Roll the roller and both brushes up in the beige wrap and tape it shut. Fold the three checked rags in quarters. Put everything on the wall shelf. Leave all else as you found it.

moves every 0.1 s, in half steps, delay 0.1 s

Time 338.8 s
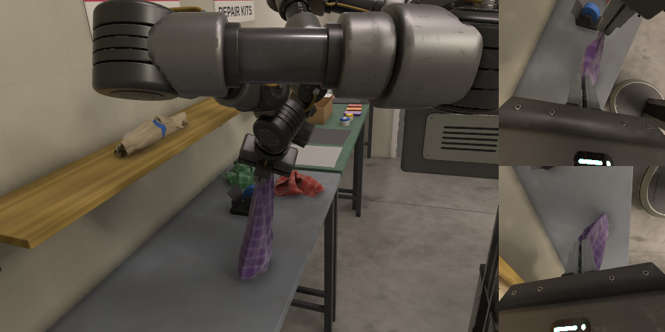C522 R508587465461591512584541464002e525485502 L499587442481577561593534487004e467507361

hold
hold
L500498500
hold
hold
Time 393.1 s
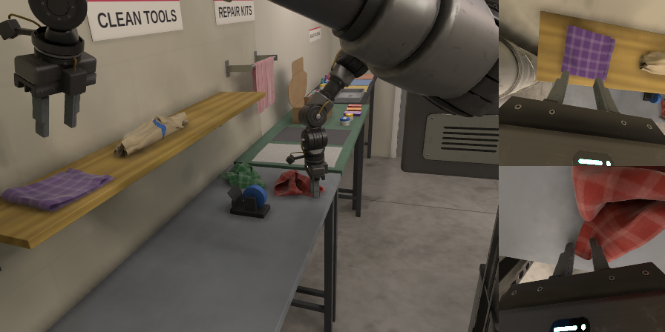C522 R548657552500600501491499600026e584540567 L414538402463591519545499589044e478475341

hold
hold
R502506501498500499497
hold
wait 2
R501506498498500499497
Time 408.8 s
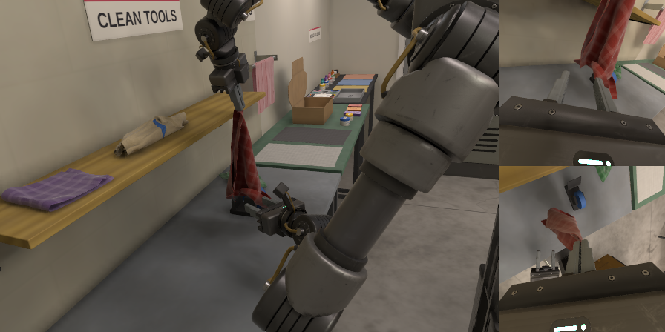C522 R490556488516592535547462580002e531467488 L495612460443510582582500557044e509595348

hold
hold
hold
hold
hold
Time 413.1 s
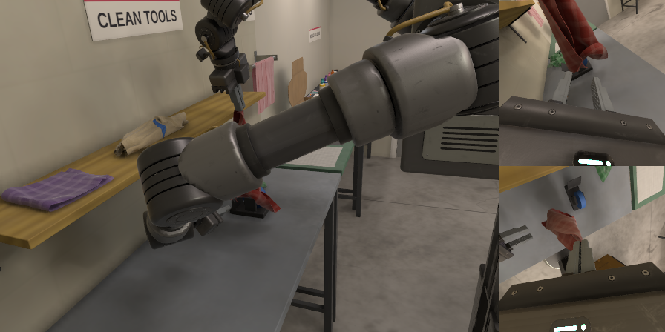C522 R490556488516592535547462580002e531467488 L473612466543528586559564450035e473549363

hold
hold
hold
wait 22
L503502505501502498500
L505504512503504497496
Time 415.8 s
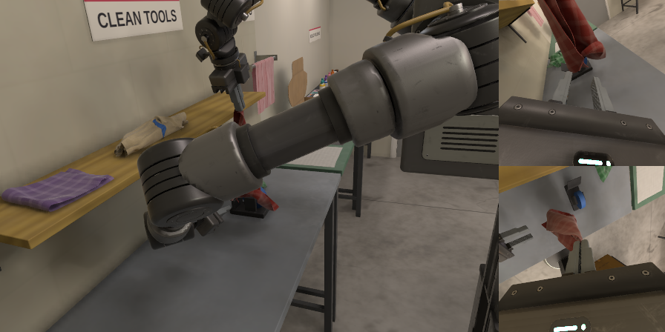C522 R490556488516592535547462580002e531467488 L474613466544527586559563450035e473550363

L506506519506506496500
L507506523509510492497
L510508528509510490500
L509510530509510492500
L512508529508508494500
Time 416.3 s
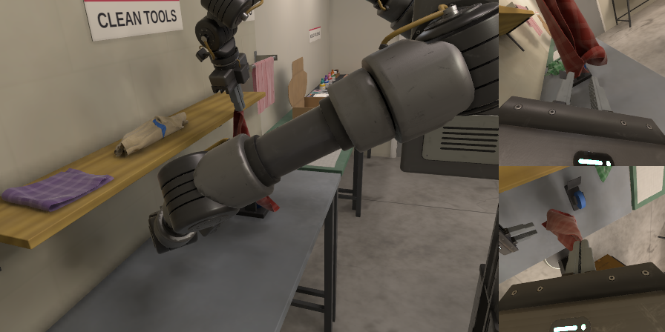C522 R490556488516592535547462580002e531467488 L476615473552518583559563449028e479560373

L515506526506504496500
L517506526503502499500
L515504524
L513504519
L508502513
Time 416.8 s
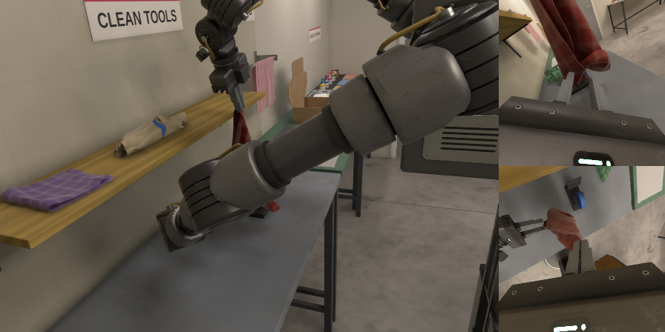C522 R490556488516592535547462580002e531467488 L479616479555515582559563450028e483564380

L506500506
L502500501
hold
hold
hold
hold
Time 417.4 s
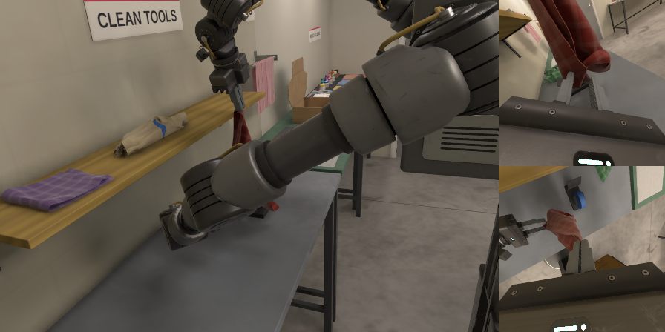C522 R490556489516592535547462580002e531467488 L480617480555515582559563450028e483564381

hold
L500500500500500500490
L502500501500500500490
L502500501500500500488
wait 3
L500498500500500500493
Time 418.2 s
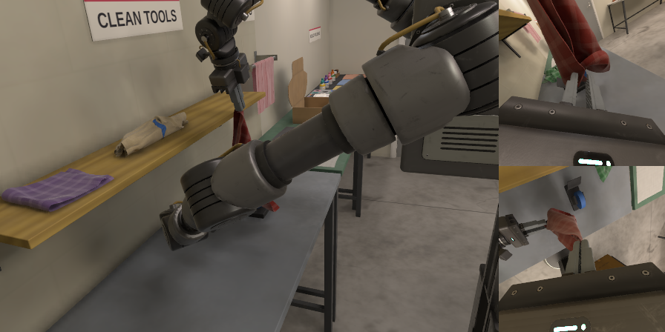C522 R490556488516592535547462580002e531467488 L480617480555515582559563450016e483564381

hold
L500500500
hold
L502500501500500500493
hold
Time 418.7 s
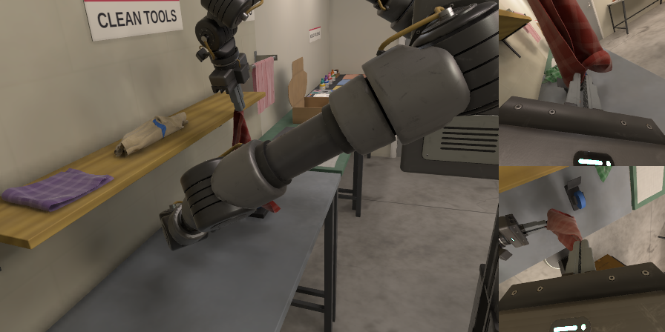C522 R490556488516592535547462580002e531467488 L480617480555515582559563450002e483564381

hold
hold
hold
hold
hold
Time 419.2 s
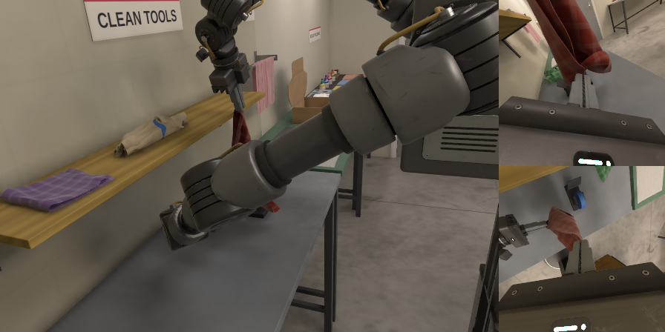C522 R490556488516592535547462580002e531467488 L480616480555515582559563450002e483564381

hold
hold
hold
hold
hold
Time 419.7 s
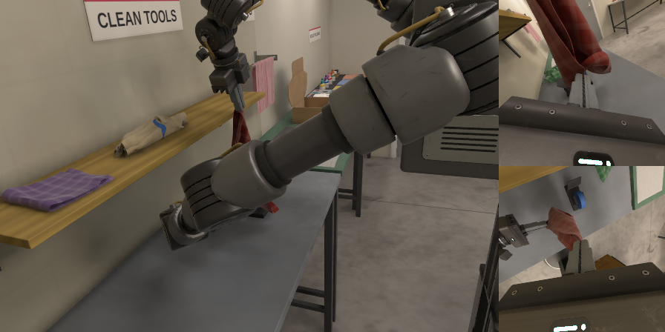C522 R490556488516592535547462580002e531467488 L480616480555515582559563450002e483564381

hold
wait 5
R503500499497496501500 L499496496497498501500
R504500499497490503500 L495490488493496502500
R506500500494484504500 L492482479486494504500
R509500497492478506500 L489476469483494507500
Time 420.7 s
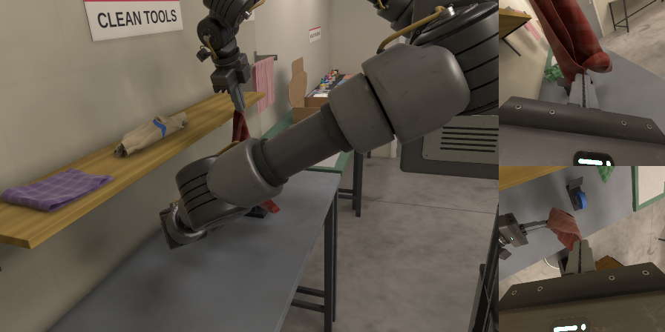C522 R490556488513593534543464583002e533465492 L479615479553519583559562449002e478558376

R510500495491474508500 L488474465480494508500
R511502497491474510500 L489474463479492506500
R511502497491474510500 L488474465479492506500
R509502497491474510500e524482537 L488474465480492508500
R511504497491472508500 L488472465480494508500
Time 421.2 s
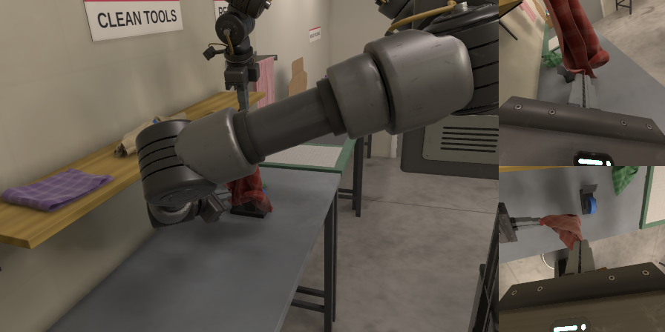C522 R493557487498596528524473593002e538460503 L476608469544537582560556442002e470539365

R512506495491472508500 L488472465479492506500
R513508494491474508500 L490472467479492506500
R514510496491474510500 L491472470479492508500
R514512496491474510500 L490472472479492508500
R516514497491474508500 L490472472481494506500e498444480
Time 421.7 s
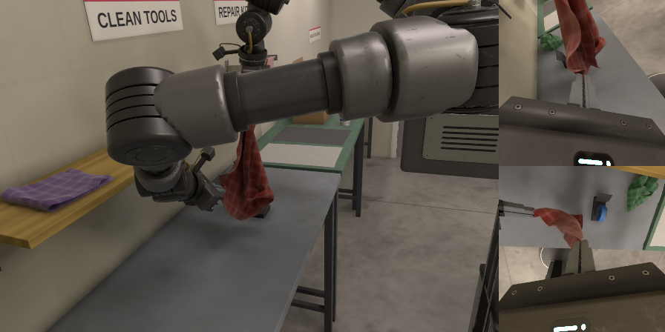C522 R496559486485597518501482598002e544460514 L473601460535555576561549437002e467521358

R514514496491472508500 L490472472481494506500e501452479
R515516494491474508500 L490472472479492508500e501458479
R515516492491474508500 L493472470479492508500e502456482
R515512494491472508500 L492470472479492506500e503450490
R516516497491472508500 L492472474479492506500
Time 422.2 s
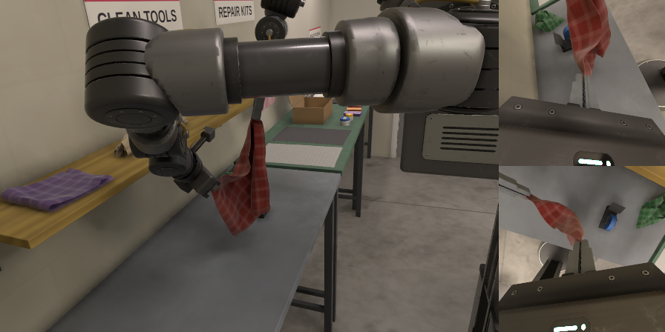C522 R500563485475597505478489597002e548463525 L471593452525570567563541434002e467508353

R516518497489474509500 L494472475479492508500
R514518496489474509500 L495472477480492508500e506458500
R516520495491474508500 L496474480479492506500e504470499
R515520494493474508500 L494474481479492506500
R513520494491472508500 L495474482479492506500
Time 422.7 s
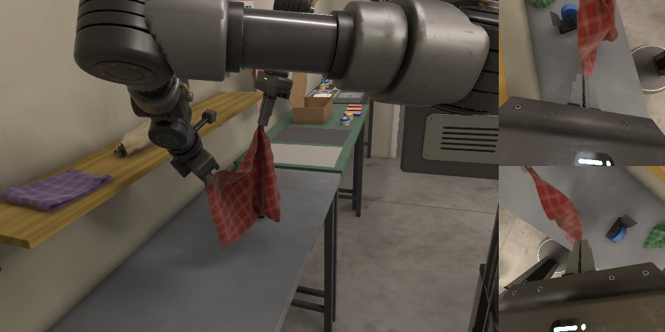C522 R504568484468594489455495589002e552470537 L469586446516583554566532432002e469497353

R514522496491474508500 L497474482480492508500
R515522499491474508500 L498474487480492508500
R516522497491474510500 L498472487479492506500
R515520494491474510500e524536537 L499474485479492506500
R512516495494480506500e519526527 L498480487484494505500
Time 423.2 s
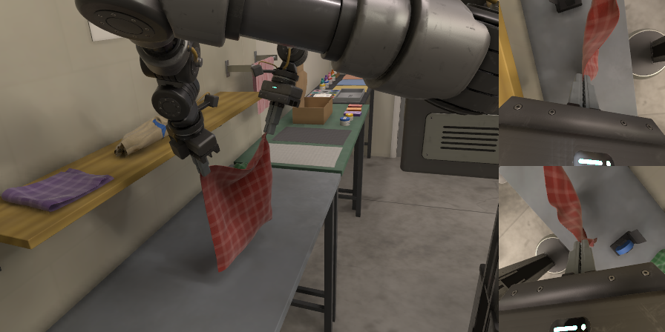C522 R508574483465590474434497575002e558481549 L468578441507592539569524432002e472485359

R508510496495488503500 L497488491491496503500
R503504497497494501500 L498494493496498501500
hold
hold
hold
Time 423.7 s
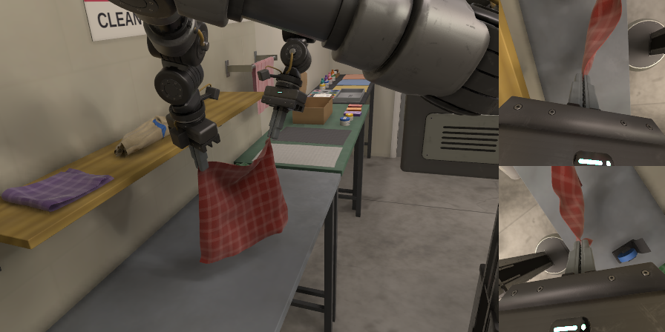C522 R509576482465588468428497570002e560484551 L468576439504594533571521432002e473482361

hold
hold
hold
L500500500
hold
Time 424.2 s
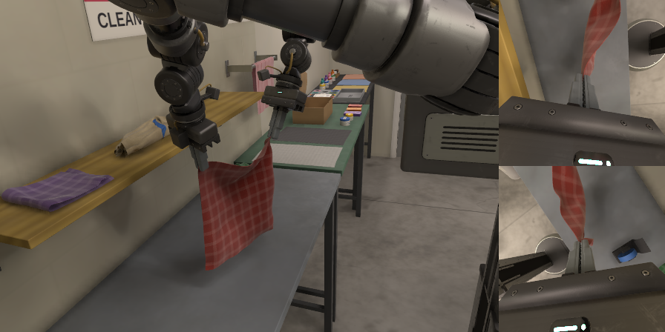C522 R509576482465588468429497570002e560484551 L468576440504594533571521432002e473482361

hold
hold
hold
hold
hold
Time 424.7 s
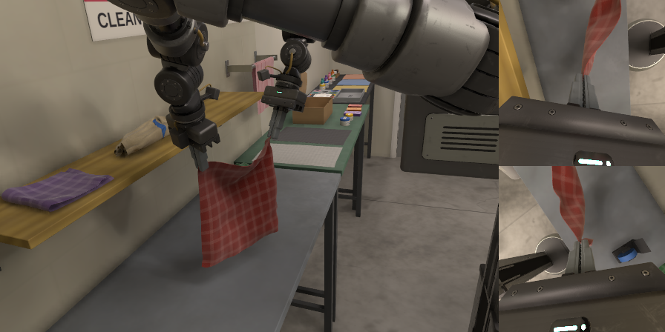C522 R509576482465588468429497570002e560484551 L468576440504594533571521432002e473482361

hold
hold
hold
hold
hold
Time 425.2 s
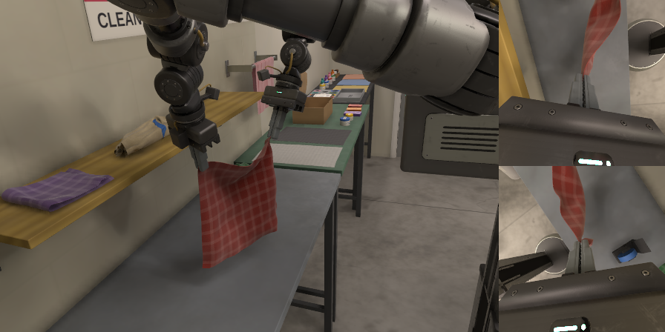C522 R509576482465588468429497570002e560484551 L468576440504594533571521432002e473482361

hold
hold
hold
hold
hold
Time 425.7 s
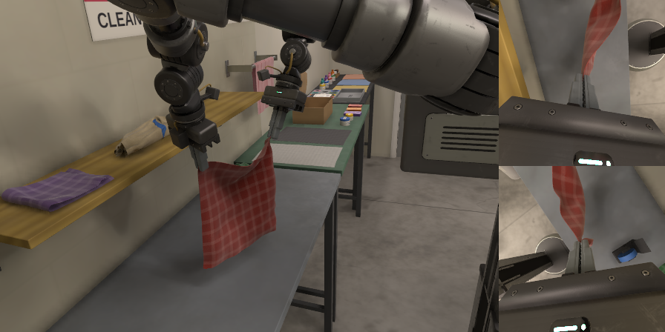C522 R509576482465588468429497570002e560484551 L468576440504594533571521432002e473482361

hold
hold
hold
hold
hold
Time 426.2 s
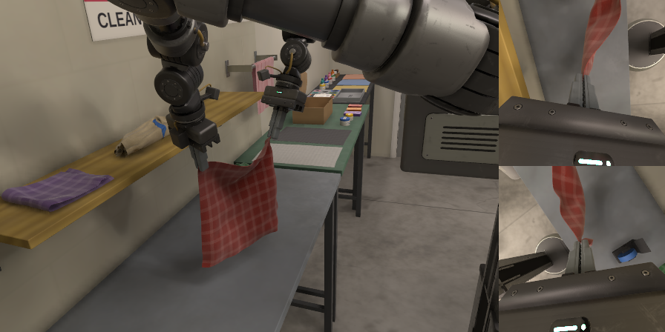C522 R509576482465588468429497570002e560484551 L468576440504594533571521432002e473482361

R495504503499498502500 L495502503499500502500
R489508509499498504500 L489506507500500506500
R482516515498498508500 L481510513501498511500
R476522522496498511500 L473512519500496513500
R472522522496500513500 L468514519499496515500
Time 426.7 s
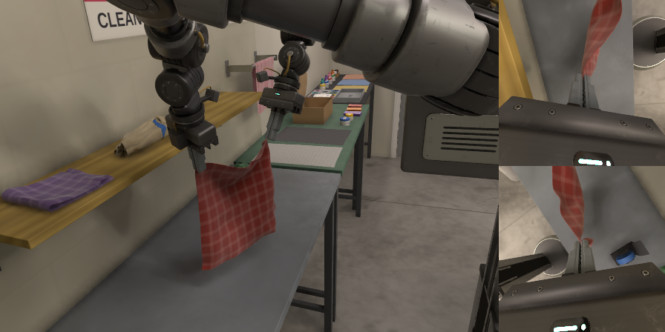C522 R506579484462586467428495569002e561489555 L465578441498594533570525433002e473483364

R472522522496500513500 L468514519501498515500
R472524522496498513500 L468516519501498515500
R474522521496498513500 L471516518501498515500
R475522524496498511500 L473518519502498513500
R477524524494498511500 L476522522502498513500e491534514
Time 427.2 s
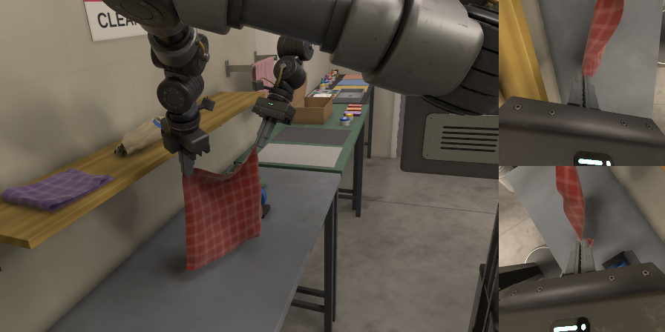C522 R498585490453580463428489569002e566501560 L456582447485593533567535435002e472487371

R481526521494498511500 L479526520503496511500e491538514
R486530517494500511500 L482530515501496509500e495528515
R499530502492500506500 L497530501499498504500e496520511
R514530488492500499500 L515530486496500499500e497514503
R524530478495500496500 L523530476495500496500
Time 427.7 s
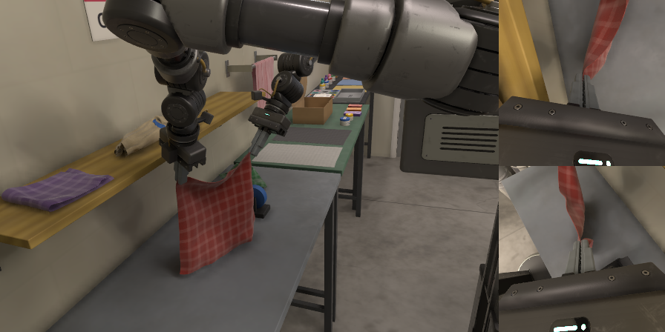C522 R495593494448574457428489569002e569511564 L453590450478592533566539436002e470494374

R525528475496500494500 L523528474494500494500
R526526473496500494500e501534503 L525528475494500492500
R525528475496498494500 L525528475494500492500
R524528478495498496500 L525528476494500494500
R525526476495500496500 L525526476494500494500
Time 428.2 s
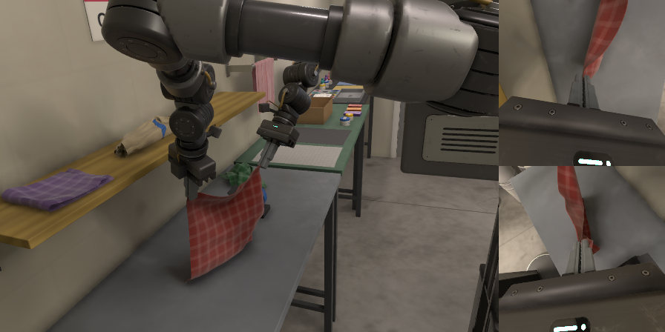C522 R502601487451574454428495569002e569519564 L459598443483594528568532434002e470497372

R527528475496500494500 L525528475494500494500e494520492
R525526476 L525526475494500494500e492532487
R525526476497500497500 L525526475494500494500
R525528476495500496500 L523528476496500494500
R525528476495500496500 L524528478495500496500
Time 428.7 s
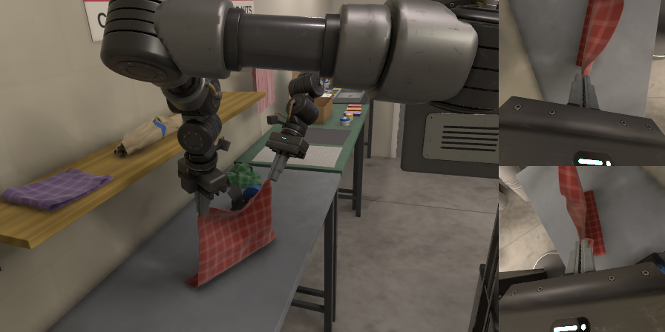C522 R509608481454574452428500569002e568526563 L466605436489597523570524433002e468504370

R525526476497500497500 L526526479493500496500
R526528477497500497500 L526526477494500494500
R525528476497500497500 L525528476496500494500
R523528476497500497500 L523528476496500494500
R525528476 L523528476496500494500
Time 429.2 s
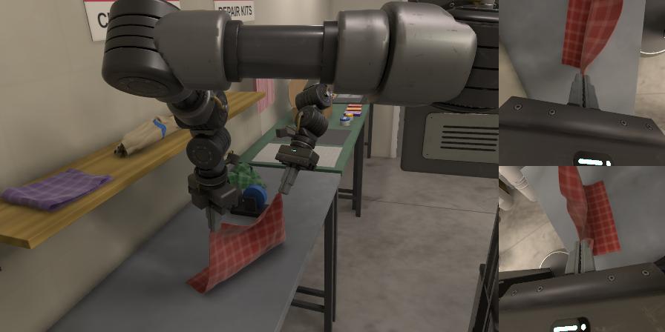C522 R515616475456574449428505569002e568534561 L473613431493598518571518432002e467508369

R524528478497500497500 L523528476496500494500
R524528478 L522528478495500496500
R524528478499500497500e495526490 L524528478495500496500e498528493
R525528476497500497500e495526490 L525528476496500494500e499538485
R525528476 L523528476496500494500e500534487
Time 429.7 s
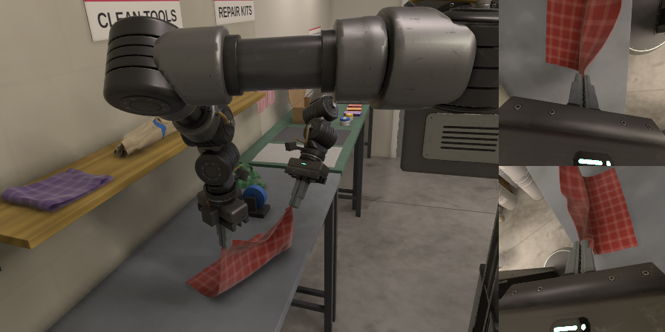C522 R522623469458574448428508569002e567542559 L479620425497599514571512431002e467516366

R522526478499500497500 L522528478495500496500e499524496
R518520483 L518522483495500496500
R514514490498498499500 L512514489
R506506496 L506506496
R501502498 L503502497
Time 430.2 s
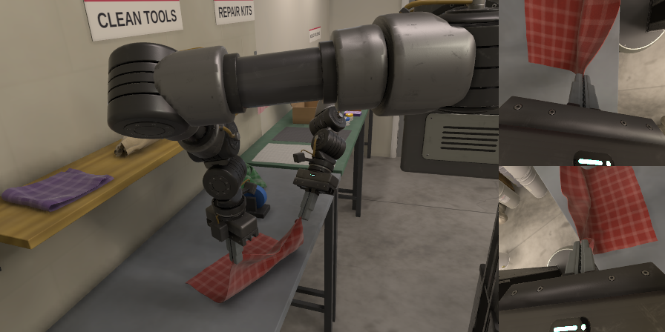C522 R526629464459574446428510568002e568547557 L483626420501599511572507431002e467520366

hold
hold
hold
hold
hold
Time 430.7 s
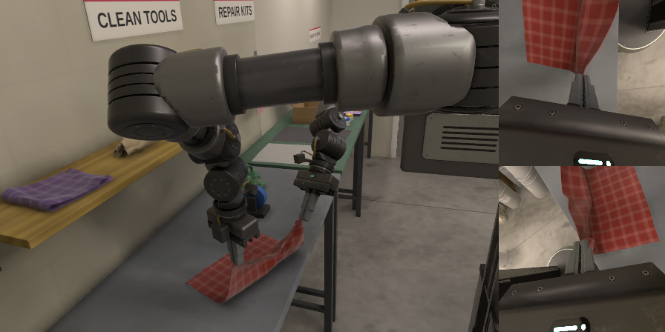C522 R526629464460574446428510568002e568547557 L484626420501599511572507431002e467520366

R497500503499500497500 L495500503499500497500
R490500505496500492500 L488500505497500497500
R483500507493500489500 L479500508493498496500
R477500512490500486500 L471502512489498494500
R475500513489498484500 L468502513490500492500
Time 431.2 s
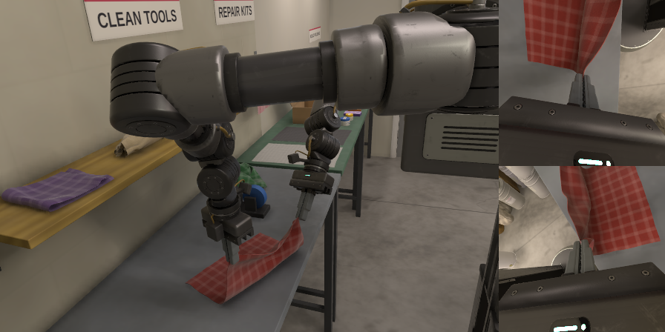C522 R523629466465574443429519568002e565544557 L479626421504600506572501431002e467520369

R474500515490498484500 L468502513489500494500
R475504513492498485500 L468506513490498497500
R475506513494498485500 L470508513492498498500
R474510515497498489500 L470512513
R474514517499498489500 L471514518497500501500
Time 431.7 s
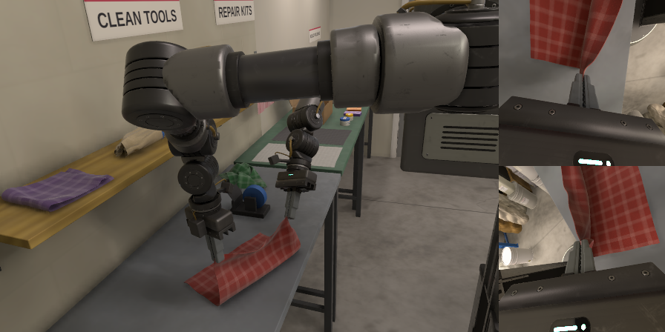C522 R516631470476574437431533565002e561541555 L471628425508600499573493432002e469521377

R474516517500498487500 L471516518497500503500
R475516517502496488500 L473516519498500506500
R477516518501496490500 L475518519498500506500
R477518518502498492500 L475520517
R477520518506498494500 L475520517499500504500
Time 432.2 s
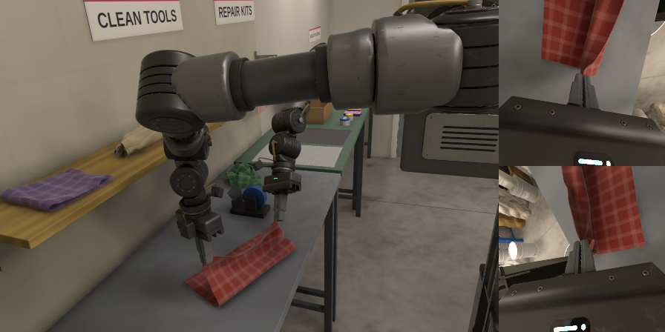C522 R509635474485577437433539563002e554540551 L463633430505600497573494432002e471525385

R478520516511496497500 L477522518500500506500
R480522517515496501500 L479526518500500506500
R482524517516496503500 L480528517501500504500
R482524517516498503500 L482526517501500504500
R482524517516498503500 L482526517502500507500
